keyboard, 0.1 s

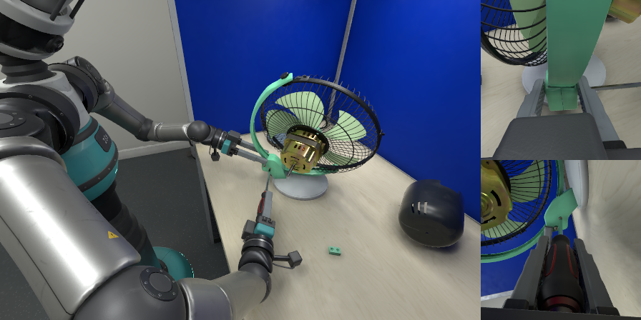R 58 445 429, 21 5 98, -31 95 2, 30. L 66 416 600, 92 35 -16, -17 0 -98, 38. Camera 507, -2 58 81, 100 3 0

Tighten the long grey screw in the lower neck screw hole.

R> s2 k1 l6 x30 L> x12
